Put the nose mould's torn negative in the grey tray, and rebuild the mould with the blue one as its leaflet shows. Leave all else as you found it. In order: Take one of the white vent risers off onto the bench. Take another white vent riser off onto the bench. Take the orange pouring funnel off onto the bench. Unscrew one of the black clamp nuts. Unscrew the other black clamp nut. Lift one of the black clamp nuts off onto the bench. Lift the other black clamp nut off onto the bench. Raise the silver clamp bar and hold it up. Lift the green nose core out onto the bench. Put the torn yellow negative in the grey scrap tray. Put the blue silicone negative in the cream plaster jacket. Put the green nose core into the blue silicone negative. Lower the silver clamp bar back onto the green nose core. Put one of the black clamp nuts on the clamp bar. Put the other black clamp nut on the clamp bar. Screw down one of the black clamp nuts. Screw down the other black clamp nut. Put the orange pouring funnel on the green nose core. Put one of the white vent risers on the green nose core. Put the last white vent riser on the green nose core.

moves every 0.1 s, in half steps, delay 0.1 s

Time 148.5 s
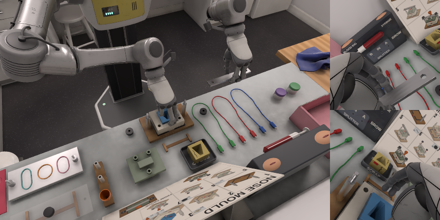C554 R505663363499600498542499409081t511502634i526599636m507599636r489544568e412593358 L564644390500600500459500591019t515468634i526433635m507433635r489453560e601577489

R485424471t498490499i500509500m500511499e471446498 Lt496487496
R476438444t499493499i500506500m500509499e456454499 Lt496487496
R469464423503500499500i500504499 Lt495487496
R465484410m500502500 Lt495487496
R462498405 Lt495487496
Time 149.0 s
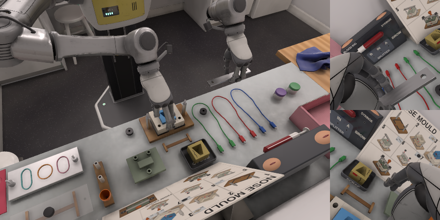C554 R500648350499600499542499409104t509490633i525610635m507613635r489544571e404581357 L564644390500600500459500591019t515468634i526433635m507433635r489453560e601577489

R462504405 Lt495487496
R464510408501502498500e466510500 Lt495487496
R462520412e472512500 Lt495487496
R466536424 Lt495487496
R476558444 Lt495487496
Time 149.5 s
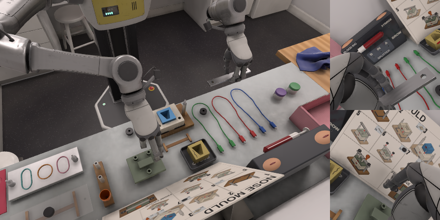C554 R491652325499600500541500409104t509490633i525608636m507613635r489544571e393583358 L564644390500600500459500591019t515468634i526433635m507433635r489453560e601577489

R485562467 Lt495487496
R492554486 Lt495487496
R498532499 Lt495487496m499507497
R499512502 Lt495487496
Lt495487496
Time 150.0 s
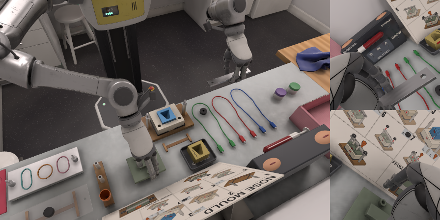C554 R489664318500600500541500409104t509490633i525608636m507613635r489544571e391592357 L564644390500600500459500591019t515468634i526433635m506433635r489453560e601577489

Lt495487496
Lt495487496
Lt495487496
Lt495487496
R499498504 Lt495487496
Lt495487496
Lt495487496
Lt495487496
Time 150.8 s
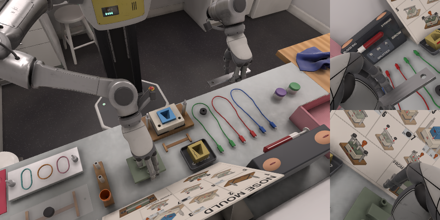C554 R489665319500600500541500409104t509490633i525608636m507613635r489544571e391592357 L564644390500600500459500591019t515469634i526433635m506433635r489453560e601577489

Lt495487496
R497500501 Lt495487496
R498510499 Lt494487496
R496522499 Lt494487496
R496532499e511516498 Lt494487496
R496534499t501505501i500503499m500498500 Lt494487496
R498528499t501508501i500500499m500495500 Lt494487496i500506499
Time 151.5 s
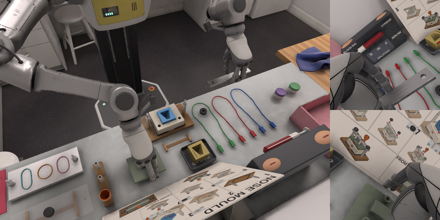C554 R488670318500600500541500409104t509490633i525608636m507613635r489544571e392594357 L564644390500600500459500591019t515469634i526433635m506433635r489453560e601577489

R497520501m500495500 Lt494487496
R497514503t501504500m500495500 Lt494487496
Rt501504500m500495500 Lt494487496
Rt501504500i501508498m500495500 Lt494487496
Rt500499500m500495500 Lt494487496
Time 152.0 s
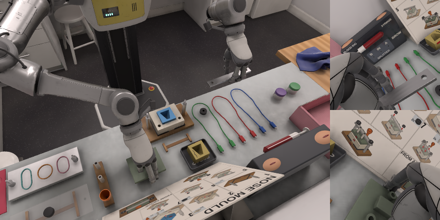C554 R488674318500600500541500409090t510499634i525605637m507605635r489544571e392598357 L564644390500600500459500591019t515469634i527433636m506433635r489453560e601577489

Rt500499500m500495500 Lt494487496m500506498
Rt500505500i500501499m500498500 Lt494487496
Rt501512501i500497501m500496500r500500498 Lt494487496
Rt501517501i500494502m500494500r500500497 Lt494487496
Rt500515501m500492500r500500497 Lt494487496
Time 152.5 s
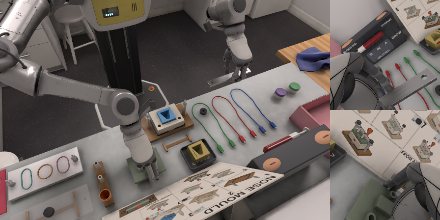C554 R488674318500600500541500409088t510501634i525607636m507603635r489544570e392598357 L564644390500600500459500591019t515469634i527433636m506433635r489453560e601577489

Rt500514501i500496501m500489500r500500497 Lt494487496
Rt500513501r500500497 Lt494487496
Rt500513500r500500497 Lt494487496
Rt500514500r500501497 Lt494487496
Rt500514500i500498500r500501497 Lt494487496
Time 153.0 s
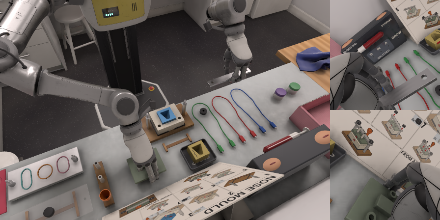C554 R488674318500600500541500409087t511502634i526606637m507603635r489544565e392598357 L564644390500600500459500591019t515469634i527433636m506433635r489453560e601577489

Rt499514501r500501497 Lt494487496
R499496502t499514501r500501497 Lt494487496
Rt499514501 Lt494487496
R497494501500498500500t499514500r500501499 Lt494487496
R497490501t499514500r500501499 Lt494487496
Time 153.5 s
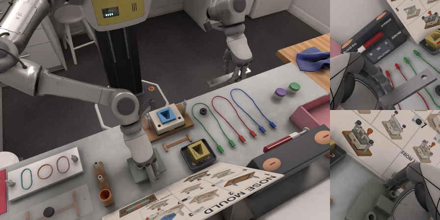C554 R488674318500600500541500409086t511502634i526605637m507603635r489546561e393598357 L564644390500600500459500591019t515469634i527433636m506433635r489453560e601577489

R497474501t499513500 Lt494487496
R499454504t499513500 Lt494487496
R499428504t499513500 Lt494487496
R500410506t499513500i500498501e497444501 Lt494487496
R505398517t499513500e501438503 Lt494487496i498506498
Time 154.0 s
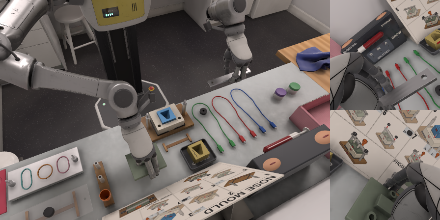C554 R488663318500600500542500409086t511502634i526606636m507604635r489546560e391592357 L564644390500600500459500591019t515469634i527433636m506433635r489453560e601577489

R509402533t499513500e505442504 Lt494487496
R518422556t499513501e516454504 Lt494487496
R527444576502500501500t499513501e523470502 Lt494487496
R535466590t498513501e536480500 Lt494487496
R537482597t498514500e545486499 Lt494487496
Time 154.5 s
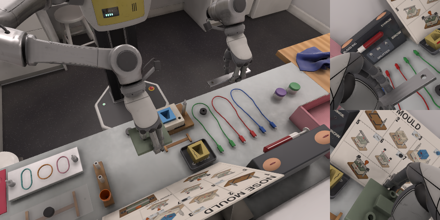C554 R493643331500600500542500409087t511502634i526606637m507603635r489546560e392579358 L564644390500600500459500591019t515469634i526433636m506433635r489453560e601577489

R536492599t498514500e551492500 Lt494487496
R536492599t498514500e553494500 Lt494487496
R534502598t498514500e559500502 Lt494487496
R532516588t498514500 Lt494487496
R523544564t498514500 Lt494487496
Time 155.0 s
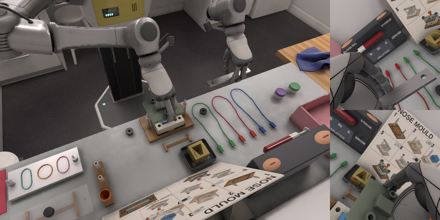C554 R503642354500600500542500409086t511502634i526606637m507603635r489546560e405576358 L564644390500600500459500591019t515469634i526433636m506433635r489453560e601577489

R512564536t498514500 Lt494487496
R503562516t498514500 Lt494487496
R498542506t498514500 Lt494487496
R497520503t498514500 Lt494487496
R497502503t498514500 Lt494487496
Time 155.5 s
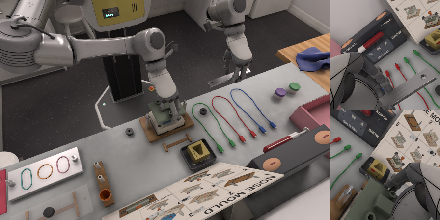C554 R506657363500600500542501409086t511502634i526606637m507603635r489546560e412586358 L564644390500600500459500591019t515469634i526433636m506433635r489453560e601577489

Rt498514500 Lt494487497
Rt498514500 Lt494487497
Rt498514500 Lt494487496
Rt498514500 Lt494486496
Rt498514500 Lt494486496
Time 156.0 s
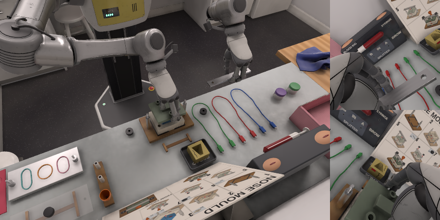C554 R506657364500600500542500409086t511502634i526606637m507603635r489546560e412587358 L564644390500600500459500591019t515469634i526433636m506433635r489453560e601577489

R496496500t498514500 Lt494487496
Rt497514500 Lt494487496
Rt497514500 Lt494487496
R497498501t497514500 Lt494487496
Rt497514500 Lt494487496
R497502501499500497500t497514500e502500501 Lt494487496
R495508502500500496500t497514500 Lt494487496
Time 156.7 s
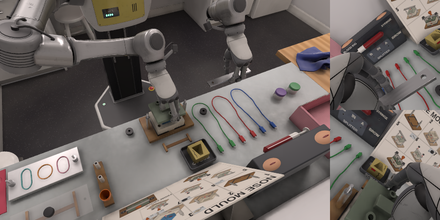C554 R506657363500600500542500409086t511502634i526606637m507603635r489546560e412587358 L564644390500600500459500591019t515469634i526433636m506433635r489453560e601577489

R494512504499498496500t497514500 Lt494487496
R494514504499498496500t497514500 Lt494487496
R495514502499500496500t497514500 Lt494487496
R497512501t497514500 Lt494487496
R497516501t497514500 Lt494487496
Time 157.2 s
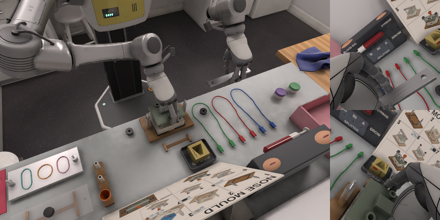C554 R506660364503600500543499410086t511502634i526606637m507603635r489546560e410590357 L564644390500600500459500591019t515469634i526433636m506433635r489453560e601577489

R497520501t497514500 Lt494487496
R497516501t497514500 Lt494487496
R496508499t497514500i500499500 Lt494487496
Rt497514500 Lt494487496
Rt497515500 Lt494487496
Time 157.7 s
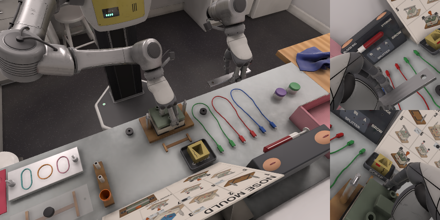C554 R506665364504600500542498409087t511501634i526605637m507603635r489546560e411593357 L564644390500600500459500591019t515469634i526433636m506433635r489453560e601577489

Rt497514500m500491500 Lt494487496
R497500501500498500500t498507500m500496500 Lt494487496
Rt500501500m500501500 Lt494487496
Rt500499500 Lt494487496
Ri500501500m500501500 Lt494487496
Rm500501500 Lt494487496
Rt500499500m500502500 Lt494487496
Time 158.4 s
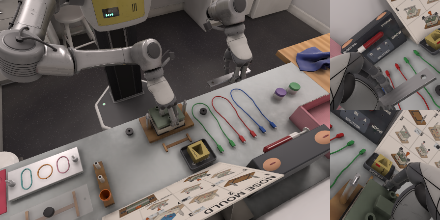C554 R506665364504600500543498410089t510499633i526604637m507604635r489546560e411594357 L564644390500600500459500591019t515469634i526433636m506433635r489453560e601577489

Rt499495500i500501500m500506500r500499501 Lt494487496
Rt498490499i500504499m500508500r500498505 Lt494487496
R497486501t499492500i500506498r500499507 Lt494487496
R497468501i500507498r500500507 Lt494487496
R494444500i500504499r500499506e490458498 Lt494487496
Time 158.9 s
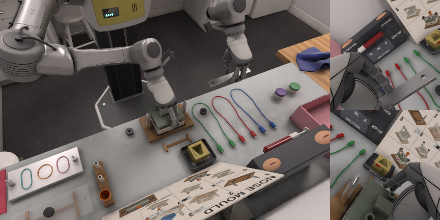C554 R506663364504600500543498410104t509489633i526609636m507612636r489545566e410593357 L564644390500600500459500591019t515469634i526433636m506433635r489453560e601577489

R485424499t500501500e481444499 Lt494487496
R467428492500492500500r500499503e455444501 Lt494487496
R440448482499478502500t500502501 Lt494487496
R418472474499470504500t501506501i500496501m499497500 L486496497t494487496
R405488469501468503500t501509501i500493501m499493500 L472494490t494487496
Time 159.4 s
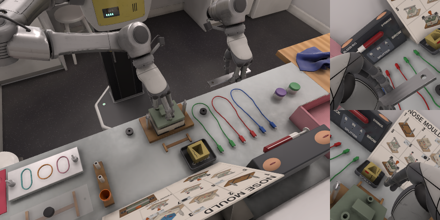C554 R499649362503600500550498413104t509490633i526612635m507612635r489544571e400581358 L564644390500600500459500591019t515469634i526433636m506433635r489453560e601577489

R399498467501470503500t502511500i500490500m500490500 L452496480t494487496
R398502469501470503500t502511500i500490500m500489500e376484529 L430496470t494487496
R413524475501472503500t502510500i500491499m500489500 L414496462t494487496
R433554480499478502500t502510500i500491500m500489500 L404496459t494487496e470514395
R458580487499486502500t502511500i500490500m500489500 L403498456t494487496e461510392
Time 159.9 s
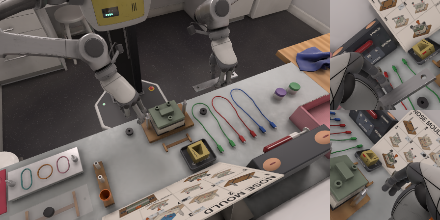C554 R473651353501600500573500432074t511507634i526597635m507597635r489544571e369578363 L548643383500600500459500591019t515469634i526433636m506433635r489453560e598580475

R481588495t502511500i500489500m500489500 L401498455t494487496e456508394
R494578500t502510500i500489500m500489500 L401496457t494487496e450508399
R499556504t499500500i500499500m500499500 L403494458t494487496e442506402
R499530504t500505499i500498499m500497499r500500499 L404498460t494487496e441506410
R499510504t500499500i500497500m500497500r500499500 L407500462t494487496e435512415
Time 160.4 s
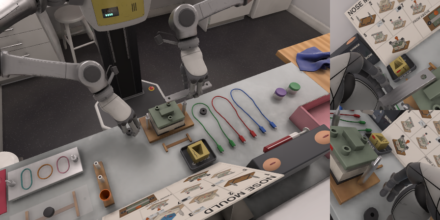C554 R469670352500600500576500435050t513518634i526585636m507584636r489544571e365591364 L522644370500600501459499591019t515469634i526433636m506433635r489453560e586582448

Rt501503500i500495500m500495500 L420506469t494487496e443512430
Ri500499500m500499500 L439512475t494487496
Rt500508499i500497499m500497499r500501498 L462522486t494487496
Rt500501500i500499500m500499500r500501500 L483528494t494487496
Rt500503500i500497500m500497500 L496524500t494487496
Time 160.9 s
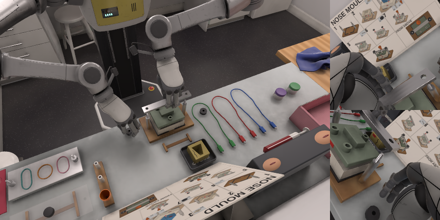C554 R469671352500600500576500435042t514522634i526581635m507580635r489543571e365593364 L505647363500600501459499591019t515469634i526433636m506433635r489453560e573585431

Rt499497501i500500501m500501501 Lt494487496
Lt494487496
Rm500501500 Lt494487496
Lt494487496
Lt494487496
R501498503 Lt494487496
R505498504 L505498504t494487496
Lt494487496
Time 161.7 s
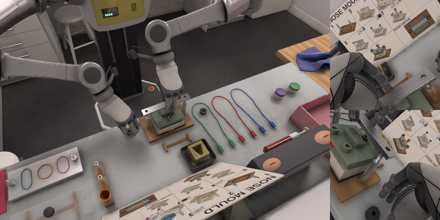C554 R469671352500600500576500435042t514522634i526580636m507579635r489544571e365593364 L505651363500600500459500591019t515469634i526433636m506433635r489453560e572588430

Lt494487496
Lt494487496
Lt494487496m500505498
Lt494487496
L501502503496498501500t494487496
L499508504493496502500t494487496
L499510504t494487496
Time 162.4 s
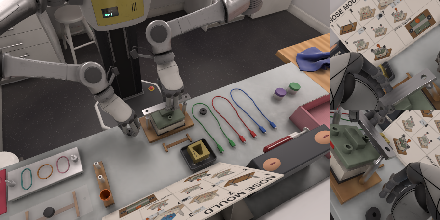C554 R470671352500600500576500435042t514522634i526580636m507579635r489544571e365593363 L505651363500600499459501591019t515469634i526433636m507433635r489453560e573588431

L501510503t494487496
L501514503t494487496
L501520503t494487496
L501522503t494487496
L501518503t494487496e499510497
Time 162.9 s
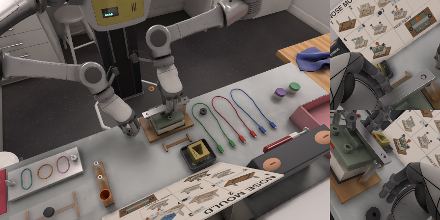C554 R470671352500600500576500435042t514522634i526580636m507579635r489544571e365593363 L505656363499600497458502591019t515469634i526433636m507433635r489453560e573592431

L499510504t494487496
Lt494487496
Lt494487496
L501498503t494487496
Lt496490497i500505498m500504498
Lt498497499i500502499m500501499
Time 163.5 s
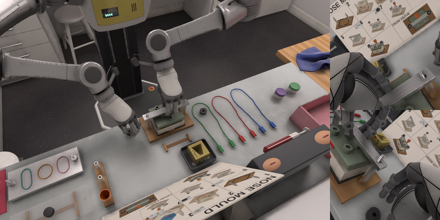C554 R470671352500600500576500435042t514522634i526580636m507579635r489544571e365593363 L505659363499600497458502591019t515468634i526433636m507433635r489453560e572594431

L501498503500498500500t500501500i500499500m500499500
hold
Li500499500m500499500
Lt500501500i500499500m500499500
Lt500503500i500497500m500497500
Lt499507500i500492500m500492500r500501503
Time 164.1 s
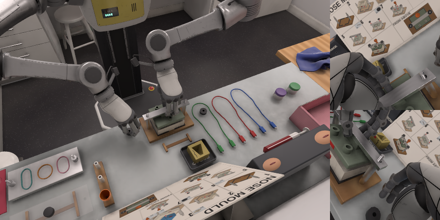C554 R470671352500600500576500435042t514522634i526580636m507579635r489544571e365593363 L505659363499600497457502590023t515471634i526431636m507431635r489453560e572594430

L501494503t499509500i500489500m500490500r500501506
L501478503t499506500
L505458504t500502500i499496500r500501506
L529446513500506500500r500502505
L560448522500514500500r500502504e550460557
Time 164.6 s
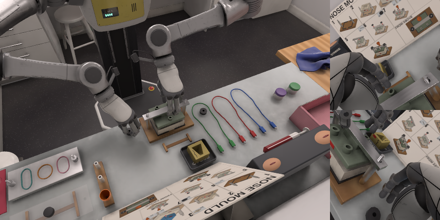C554 R470671352500600500576500435042t514522634i526580636m507579635r489544571e365593363 L506653363499600497457502590042t514479634i526420636m507420636r489455568e573591431

L586466532502518501500e568464582
L601486537503522499500r500500501
L606498537503522499500r500500501
L602504535503522499500
L587528530502518501500
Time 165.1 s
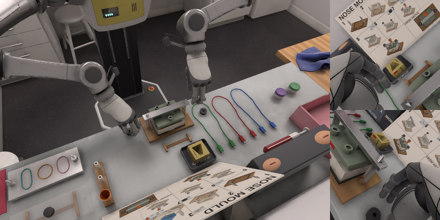C554 R470671352500600500576500435042t514522634i526580636m507579635r489544571e365593363 L531647371500600499475501597042t514478634i525420636m507420636r489456571e590584453

L569558525502514501500e530522562
L541582515500508500500
L517592506
L503578503
L499552502500500500500
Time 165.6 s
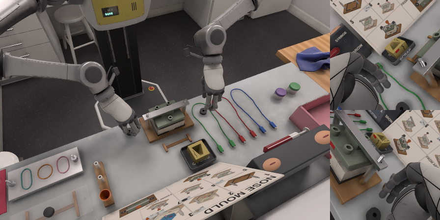C554 R470671352500600500576500435042t514522634i526580636m507579635r489544571e365593363 L543666375500600500484500599042t514478634i525420636m507420636r489456571e597592467

L499526504
hold
hold
L497498501
hold
hold
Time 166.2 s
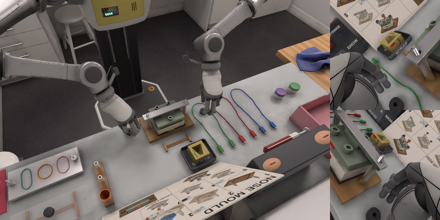C554 R470671352500600500576500435042t514522634i526580636m507579635r489544571e365593363 L543671375500600500484500599042t514478634i525420636m507420636r489456571e596597466

L497498501
hold
L497498501
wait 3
R499516504 L501508503
R499532504 L501520503
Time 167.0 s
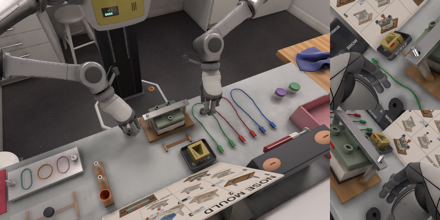C554 R470671352500600500576500435042t514522634i526580636m507579635r489544571e365593363 L543671375500600500484500599042t514478634i525420636m507420636r489456571e596598466

R499540504 L501528503e498514495
R499534502t500503500i500497500m500499500 L501528503t500499500i500503500m500502500
R497522503t501506500i500494500m500495500 L501524503t501496501i500506500m500505500
Ri500494500 L499520502m500505500
Rt501505500i500494500m500495500 Lt501496500i500506500m500506500
